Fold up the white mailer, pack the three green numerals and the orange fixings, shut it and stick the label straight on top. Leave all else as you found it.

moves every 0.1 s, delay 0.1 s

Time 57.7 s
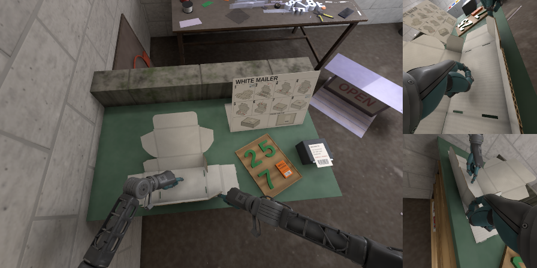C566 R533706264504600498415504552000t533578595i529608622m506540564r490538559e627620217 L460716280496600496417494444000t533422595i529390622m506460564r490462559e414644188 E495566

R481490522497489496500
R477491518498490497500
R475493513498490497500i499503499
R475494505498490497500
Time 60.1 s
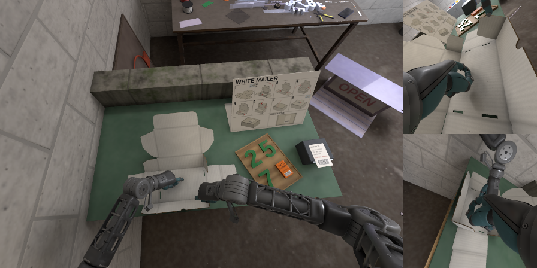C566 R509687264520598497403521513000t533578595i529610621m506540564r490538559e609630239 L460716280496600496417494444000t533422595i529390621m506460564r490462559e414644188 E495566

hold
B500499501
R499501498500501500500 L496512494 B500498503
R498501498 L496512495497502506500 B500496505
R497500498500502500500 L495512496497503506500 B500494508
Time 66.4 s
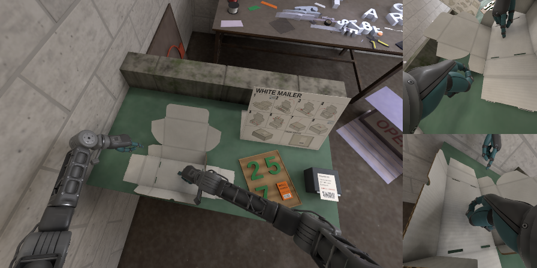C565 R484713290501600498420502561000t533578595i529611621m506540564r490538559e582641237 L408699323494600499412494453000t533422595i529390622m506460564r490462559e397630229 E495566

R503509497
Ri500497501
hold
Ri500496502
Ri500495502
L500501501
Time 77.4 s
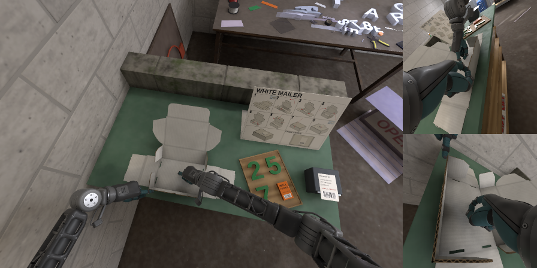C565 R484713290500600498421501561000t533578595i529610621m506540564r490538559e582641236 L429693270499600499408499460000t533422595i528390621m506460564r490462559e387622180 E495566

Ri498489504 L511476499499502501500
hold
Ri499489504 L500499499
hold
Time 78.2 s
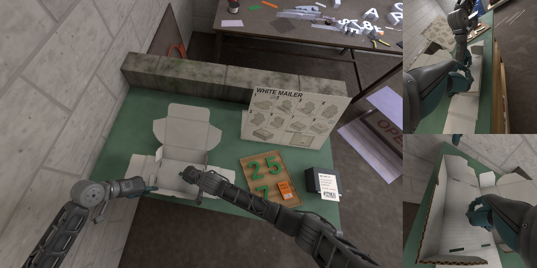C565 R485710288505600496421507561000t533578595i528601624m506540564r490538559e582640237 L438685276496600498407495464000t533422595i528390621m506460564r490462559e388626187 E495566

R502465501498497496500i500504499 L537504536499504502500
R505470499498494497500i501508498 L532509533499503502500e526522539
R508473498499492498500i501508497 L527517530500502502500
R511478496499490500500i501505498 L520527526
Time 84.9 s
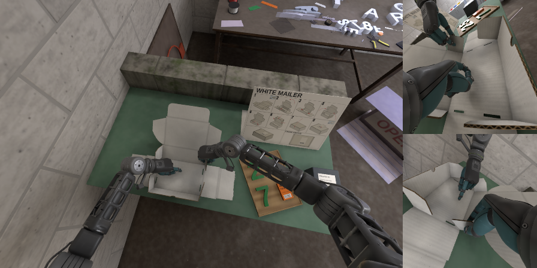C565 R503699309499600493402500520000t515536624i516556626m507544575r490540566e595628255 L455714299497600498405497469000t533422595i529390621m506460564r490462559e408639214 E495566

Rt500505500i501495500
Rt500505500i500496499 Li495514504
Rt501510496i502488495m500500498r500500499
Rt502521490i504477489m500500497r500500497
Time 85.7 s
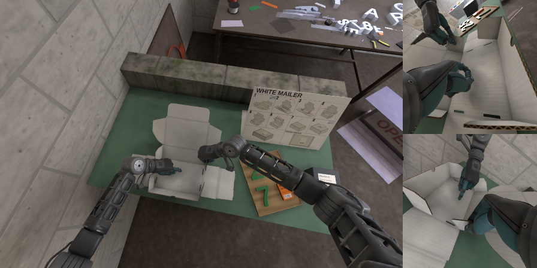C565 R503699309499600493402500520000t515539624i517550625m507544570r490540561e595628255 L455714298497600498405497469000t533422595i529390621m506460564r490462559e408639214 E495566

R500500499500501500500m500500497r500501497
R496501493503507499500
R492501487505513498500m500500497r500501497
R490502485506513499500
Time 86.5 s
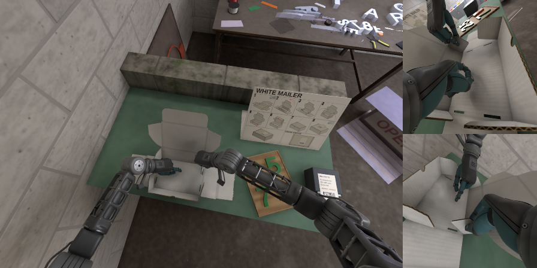C565 R498700304500600505410498544000t514540624i517551625m507544564r490542556e595633245 L455714298497600498405497469000t533422595i529391621m506460564r490462559e408639213 E495566

R488510487508514500500
R489510487507514500500
R492508491505512501500 Li495514504
R493507494504510501500
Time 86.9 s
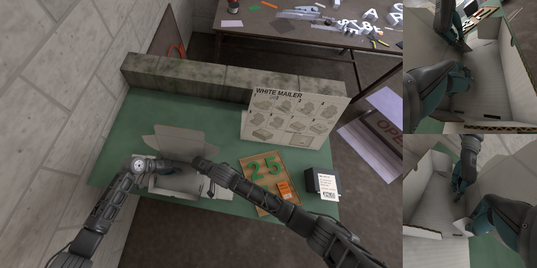C565 R495703301503599514419494558000t515540624i517551625m507545563r490543555e590639235 L455714299497600498405497469000t533422595i529391621m506460564r490462559e408639214 E495566

R493507494503508501500 Li495513504
R494506495502505501500
hold
Li495513503
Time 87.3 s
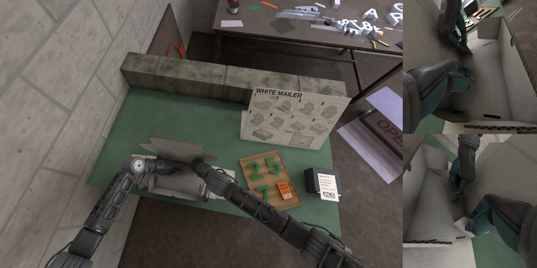C565 R494704300503598518425490566000t514540624i517551625m507545563r490543555e585642227 L455714299497600498405497469000t533422595i529391622m506460564r490462559e408639214 E495566

hold
hold
R498506497
R498510497
R498512497 Li495513504
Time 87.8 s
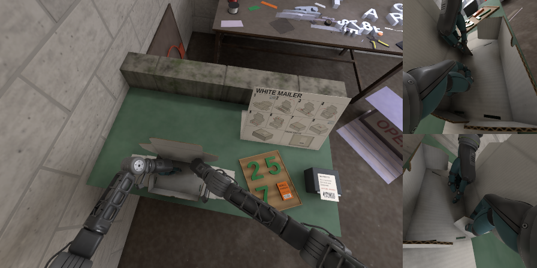C565 R493705300503598519425489566000t514540624i517551625m507545563r490543555e585642226 L455714299497600498405497469000t533422595i529391621m506460564r490462559e408639213 E495566

R499512497
R499513497
Li495512504
hold
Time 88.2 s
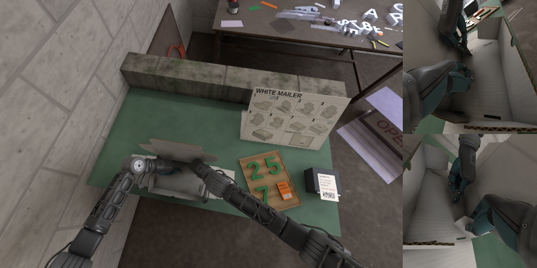C565 R493705300502598520426489566000t514540624i517551625m507545563r490543554e584642226 L455714299497600498405497470000t533422595i529391622m506460564r490462559e408639213 E495566

hold
L496509497
hold
Li496511503
hold
L496506496
L496490492499499508500
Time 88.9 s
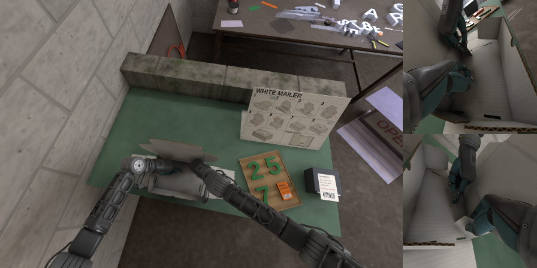C565 R493705300502598520426489566000t514540624i517551625m507545563r490543554e584642226 L455713298497600498405496469000t533422595i528391622m506460564r490462559e408639213 E495566

L495470489499498509500
L494455488i500502500
L491452487500498503500i503492498
L483457487500498501500i504490497
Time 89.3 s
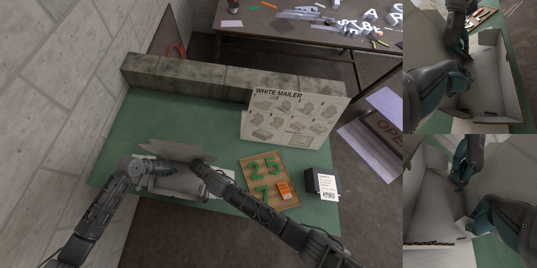C565 R493705300502598520426489566000t514540624i517551625m507545563r490543554e584642226 L453698294489599498406489467000t533422595i526398624m506460564r490462559e401636208 E495566

R500513497 L474463489500499499500i503493498e478488485
L465472493500502497500e477486488
L458481495500504497500e477484491
L451487499500505497500e477482495
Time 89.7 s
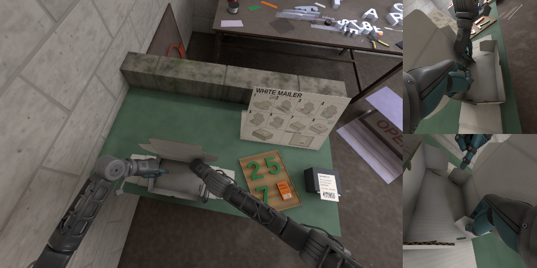C565 R493705300502598520426489566000t514540624i517551625m507545563r490543554e584642226 L440685291492600499405492469000t533422595i529391622m506460564r490462559e391630203 E495566

L452490501500506497500i500499500e480484498
L468495501500504498500
L487499500
hold
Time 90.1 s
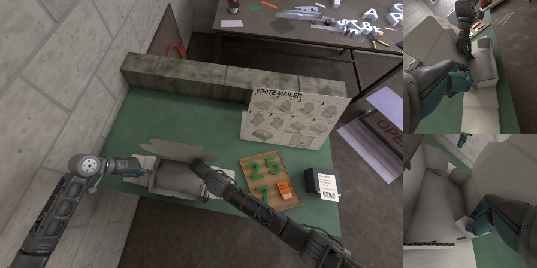C565 R493705300502598520426489566000t514540624i517551625m507545563r490543554e584642226 L427683291495600499404495474000t533422595i529390622m506460564r490462559e386626202 E495566

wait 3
L499500499
hold
hold
L498500499
hold
hold
Lt500502502i499501500
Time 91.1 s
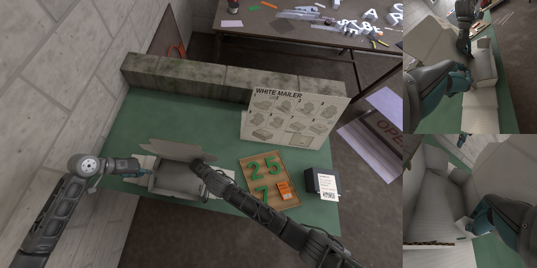C565 R493705300502598520426489566000t514540624i517551625m507545563r490543554e584642226 L427683291495600499404495474000t533422595i529390622m506460564r490462559e386626202 E495566

Lt499516516i496501501m500499502
Lt494542529i491502501m500499505r500499502
Lt489567527i491504502m501498508r500499504
Lt487565513i492504501r500498506
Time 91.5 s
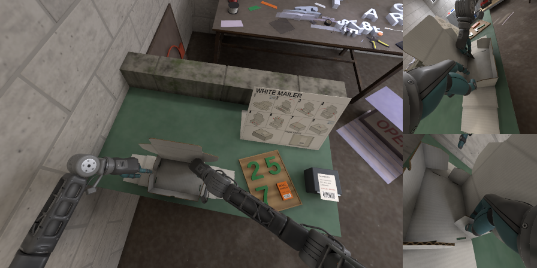C565 R493705300502598520426489566000t514540624i517551625m507545563r490543554e584642226 L427683291495600499404495474022t527462624i520392623m506459569r490462561e386626202 E495566

Lt488549500i495502501m500498505
Lt492526496m500498503r500499503
hold
hold
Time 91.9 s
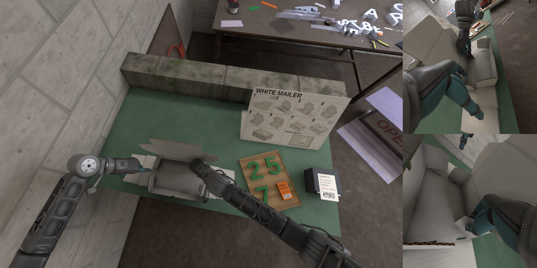C565 R493705300502598520426489566000t514540624i517551625m507545563r490543554e584642226 L427683291495600499404495474070t515511623i516394624m506456574r490460566e386626202 E495566

hold
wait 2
L496504509501500496500t500489501i499517500
L493508518502500492500i499517499
L490510523503499491500t500488500i500514494
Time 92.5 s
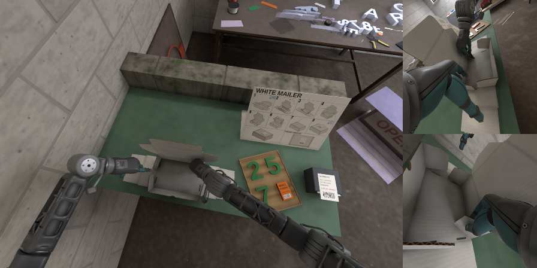C565 R493705300502598520426489566000t514540624i517551625m507545563r490543554e584642226 L426684293498600500403498474059t515505624i515406625m506456574r490460566e387627204 E495566

L489510522503499491500t500490495i501513483
L488511520502499492500t500488489i501512486
L487513518502500493500t501488484i501508491
L485514514501500495500t501490487
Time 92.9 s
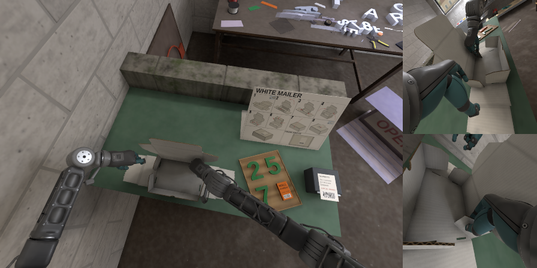C565 R493705300502598520426489566000t514540624i517551625m507545563r490543554e584642226 L423688302511599503404512473034t515489617i516424609m506456574r490460566e391630211 E495566

L483515511501500496500t500497498i501504499
L481516509t500492501i502511497m500500498r500499498
L479517507501499499500t500498498i500500501m499500500r500499500
L478517504t500500496i499496501m500500501r500500501
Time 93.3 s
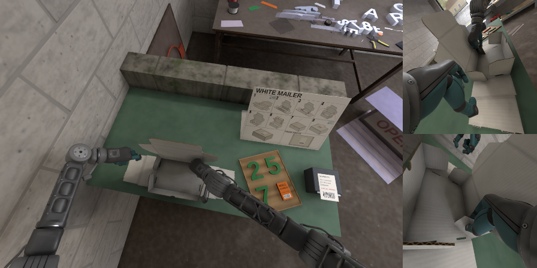C565 R493705300502598520426489566000t514540624i517551625m507545563r490543554e584642226 L417694307517599505405517473024t516482610i517430607m506456574r490460565e392630216 E495566

L479518503
L482517503t500500499
L484515502
L487513501
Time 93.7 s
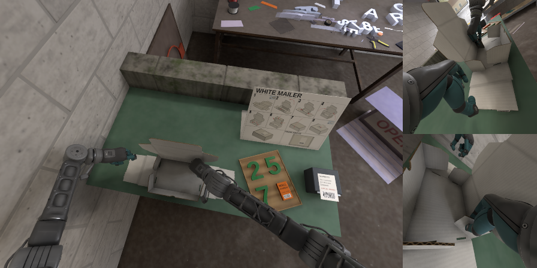C565 R493705300502598520426489566000t514540624i517551625m507545563r490543554e584642226 L408702309517598505406518473025t516481606i516426608m506456575r490460566e394630222 E495566

L490513501
L494512500
L496510500
L498508500
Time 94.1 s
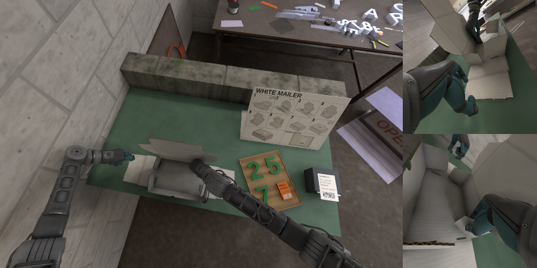C565 R493705300502598520426489566000t514540624i517551625m507545563r490543554e584642226 L405706309517598505405518473024t516480606i516426608m506456575r490460566e395630225 E495566

L499508499
L499509499
L499509499
L500508499
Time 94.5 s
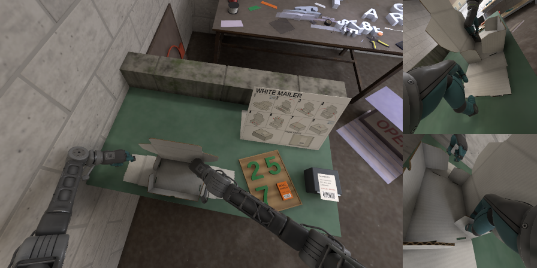C565 R493705300502598520426489566000t514540624i517551625m507545563r490543554e584642226 L405710309517598505405518473024t516480606i516426608m506456575r490460566e396630227 E495566

L500508499
hold
hold
hold
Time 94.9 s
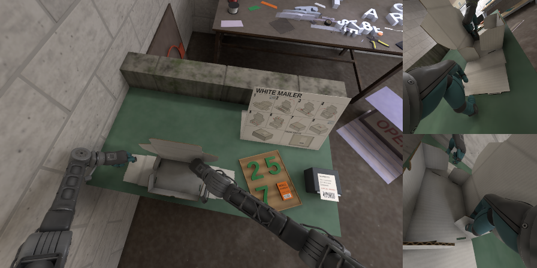C565 R493705300502598520426489566000t514540624i517551625m507545563r490543554e584642226 L405713310517598505405518473024t516480606i516426608m506456575r490460566e398630229 E495566

hold
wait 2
L499502499
L499504499
L499506499
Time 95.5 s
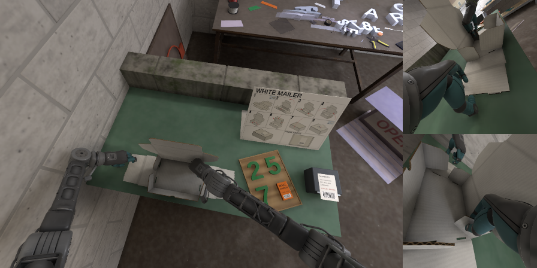C565 R493705300502598520426489566000t514540624i517551625m507545563r490543554e584642226 L405714309517598505405518473024t516480606i516426608m506456575r490460566e398630229 E495566

L499505499
L499505500
L499505500
L499505499
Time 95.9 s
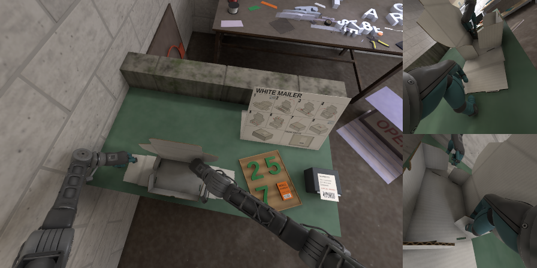C565 R493705300502598520426489566000t514540624i517551625m507545563r490543554e584642226 L405716310517598505405518473024t516480606i516426608m506456575r490460566e399630231 E495566

L499506498
L499500499
Lt500501501
hold
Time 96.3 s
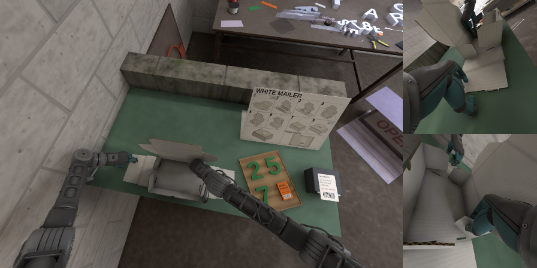C565 R493705300502598520426489566000t514540624i517551625m507545563r490543554e584642226 L405716309516598505405517473024t516480606i516426608m506456575r490460566e399630231 E495566

hold
L499500499
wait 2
L503500498
L507500497
L509501497
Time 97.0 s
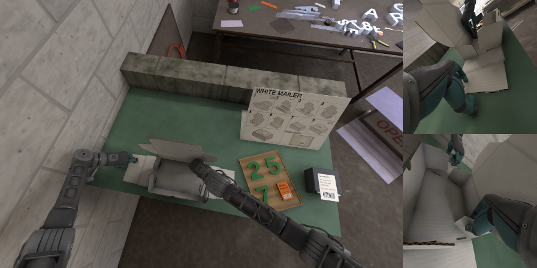C565 R493705300502598520426489566000t514540624i517551625m507545563r490543554e584642226 L407716309517598505405517472024t516480606i516426608m506456575r490460566e399631230 E495566

L508501498
L509501498
L509501497
L507502498
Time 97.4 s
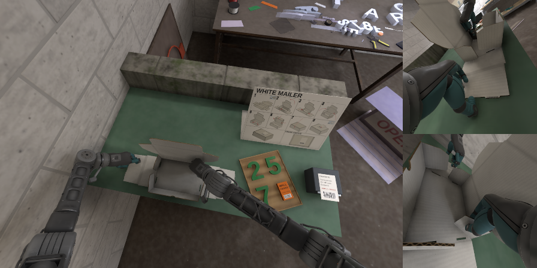C565 R493705301502598520426489566000t514540624i517551625m507545563r490542554e585642226 L409716309516599505405517473026t515482607i516426608m506456575r490460566e399632228 E495566

L504502498t502497499
Lt503497499
Lt503496498
Lt504496498
Lt504495498
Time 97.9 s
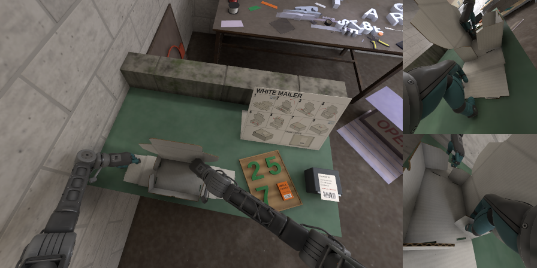C565 R493705301502598520426489566000t514540624i517551625m507545563r490542554e585642226 L409716308516599505405517473026t515482607i516426608m506456575r490460566e400632228 E495566

Lt504496498
L505501499499500499500t505495498
L505500499
L506498499
L507496498t504495498
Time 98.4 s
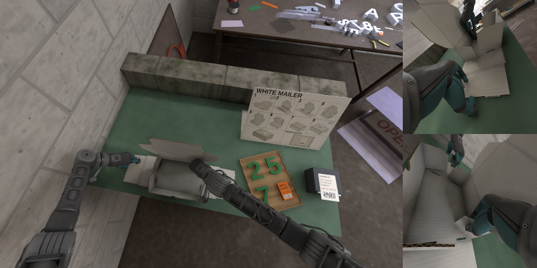C565 R493705301502598520426488566000t514540624i517551625m507545563r490542554e585642226 L408716309516599505405517473025t517481607i516426608m506456575r490460566e399632228 E495566

L507494498
L508491498t504494497
L510489498
L512488498
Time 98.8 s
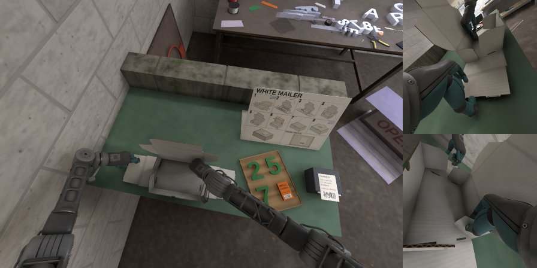C565 R493705301502598520426488566000t514540624i517551625m507545563r490542554e585642226 L409712309516599505405517473025t517481607i516426608m506456575r490460566e398632225 E495566

L515487497499500501500
L519487497498499503500
L522488496498499505500t502495498
L525491495498500505500t501496499
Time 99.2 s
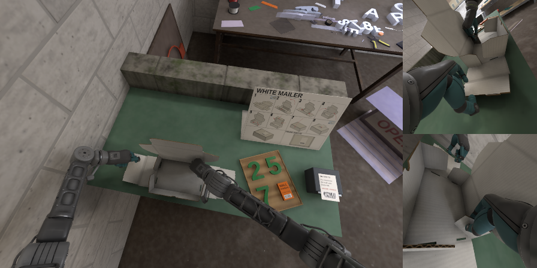C565 R493705301502598520426488566000t514540624i517551625m507545563r490542554e585642226 L411706308513599504405513473024t519480605i516426608m506456575r490460566e396631222 E495566

L526494495498500505500
L526498495498500505500
R501513496 L524502495498500505500
L522506495498499504500t499499501
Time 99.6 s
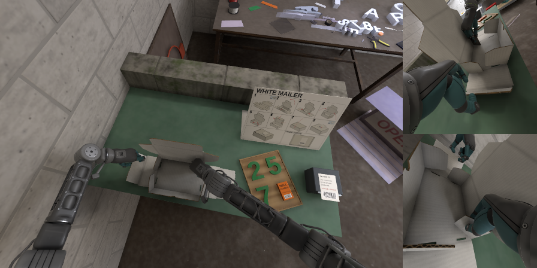C565 R493705301502598520426488566000t514540624i517551625m507545563r490542554e585642226 L418701307504600501404504473022t520478604i516426608m506456575r490460566e395631218 E495566

L520509495499499504500t498500502
L517511495499500503500t496501502
L511512496t495502503
L504508498500500500500t496503503
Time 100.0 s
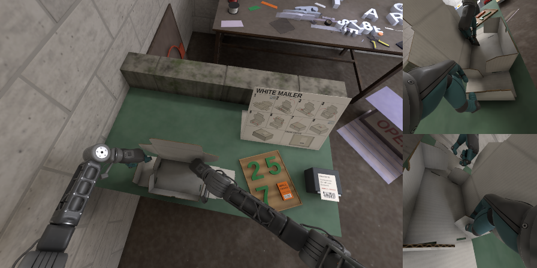C565 R493705300502598520426488566000t514540623i517551625m507545563r490543554e584643226 L426703306497600498404496472021t518478605i516426608m506456575r490460566e396633217 E495566

hold
Lt499502501
hold
Lt500501500
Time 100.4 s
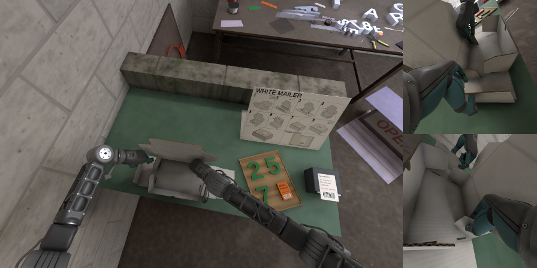C565 R493705300502598520426489566000t514540623i517552625m507545563r490543554e584642226 L426703306497600499404496472024t516480607i516426608m506456575r490460566e396633217 E495566

Lt501500499
Lt501499499i501505500
L497501498500502500500t501500499
L494502497500504500500i500505500
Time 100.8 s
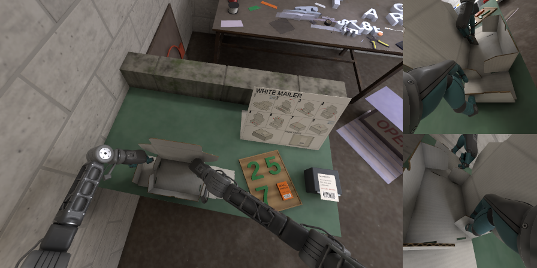C565 R493705300502598520426489566000t514540623i517552625m507545563r490543554e584642226 L426703306497600499404497472024t516481607i517429608m506456575r490460566e396633217 E495566

L493502497500505500500i500505500
L495502497500506500500i501505500
L496502498500506500500i501505500
L497501498500506499500i501505500
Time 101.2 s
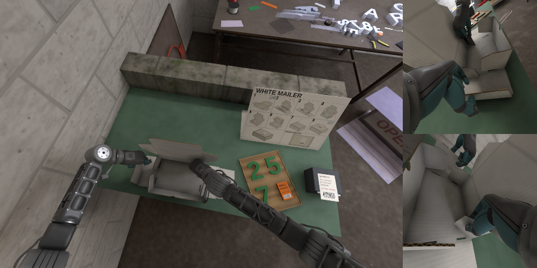C565 R493705300502598520426489566000t514540623i517552625m507545563r490543554e584642226 L424704305497600499402497480021t516481606i518435608m506456575r490460566e396632219 E495566

L497501498500505499500i500505500
L496502497500505499500i500505500
L496502497500505499500i501505500
L497502498500506499500i501505500
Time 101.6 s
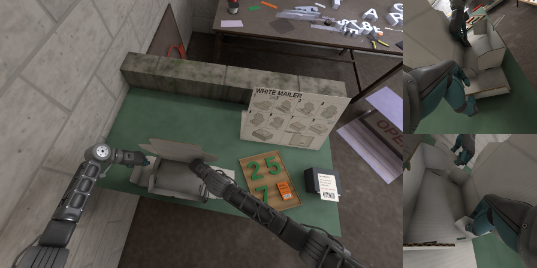C565 R493705300502598520426489566000t514540623i517552625m507545563r490543554e584642226 L423704304499600500401499487018t516481606i518441608m506456575r490460566e395632220 E495566

L497502498500506500500i501505500
L496501498500506500500i500505500
L496502497500505500500t500498500i500501499
L496502498500505499500t500493499i501504497m500500498r500500498
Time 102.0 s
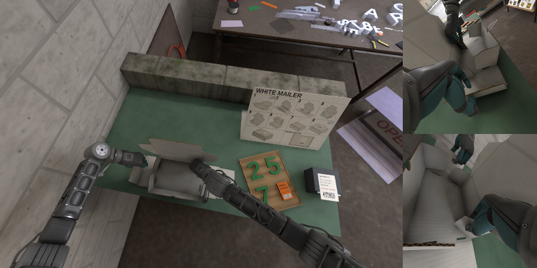C565 R493705300502598520426489566000t514540623i517552625m507545563r490543554e584642226 L422705304499600500400499496014t517481606i519447608m506456575r490460566e395631222 E495566

L498499498t501487497i502509494m500500497r500500497
L499495499t501484495i502512491m500500497r500500497
L501490499i502508494m500500497r500500497
L502485499t502484494i502511495m500500497r500500497
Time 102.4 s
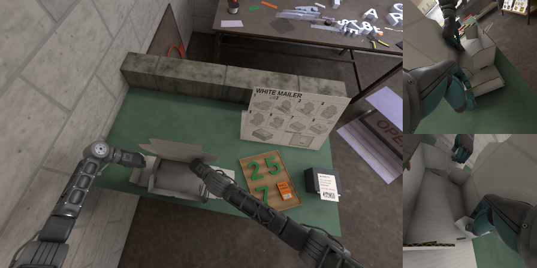C565 R493705301502598520426489566000t514540623i517552625m507545563r490543554e584642226 L422704303500600500400500500000t517470605i521455602m507456571r490460563e395631222 E495566

L505480499t502485493i502513494m500500497
L507478498i503514491m500500497r500500497
L510478497t502486490i503514489m500500497r500499497
L513478497i504515487m500500497
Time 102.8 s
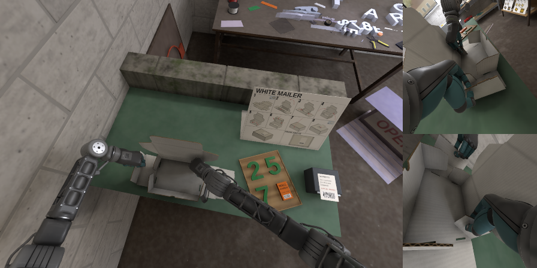C565 R493705301502598519426489566000t514540623i517552625m507545563r490543555e584642226 L425696303500600500400500500000t517467608i520453606m507456567r490460559e393630220 E495566

L516480496
L519483495i504514488m500500497r500499498
L521487495
L521490495
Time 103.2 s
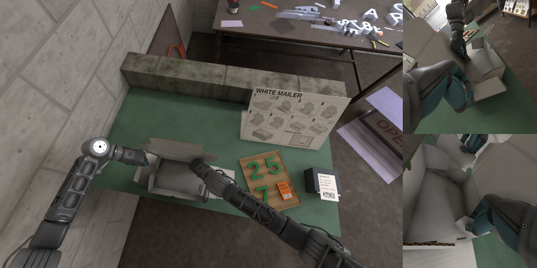C565 R493705300502598519425489566000t514540623i517552626m507545563r490543555e584642226 L432688302500600500400500500000t516467608i520453606m507456564r490458557e392630219 E495566

L520494496
L519496496
L518499496
R501514496 L516501497i504516486m500499500r500499500
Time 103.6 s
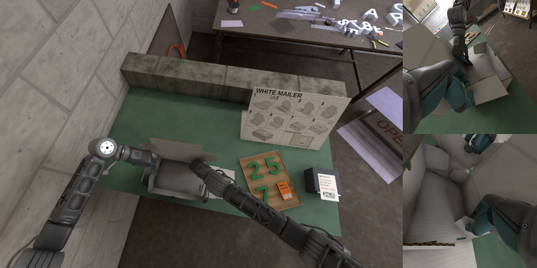C565 R493705301502598520425489566000t514540623i517552626m507545563r490543555e584642226 L440686300500600500400500500000t516467608i520452607m507456563r490458556e394631218 E495566

L510502498
hold
L501502499
hold
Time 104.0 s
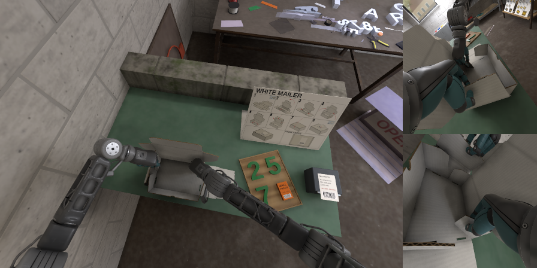C565 R493705301502598520425488566000t514540623i517552626m507545563r490543555e584642226 L443686300499600500400499500000t516467608i520452608m507455563r490457556e395632218 E495566

L500503499t503489494i504514488
L497504500t501496498i501506496
L493505501500500498500t500501500i500499500
L487504502t500503500i500498500
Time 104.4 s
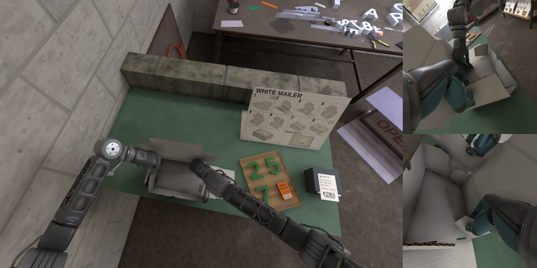C565 R493705301502598520425488566000t514540623i517552626m507545563r490543555e584642226 L443686300499600500400499500000t516467608i520451608m507455563r490457556e395631218 E495566

L482503503t500505500i499497500
L478503503t499515498i497479499m500501504r500502504
R501514496497500499500 L476504503t498520501i497476500m500500506r500503506
L476502503t499518500i498483499m500500506r500502507
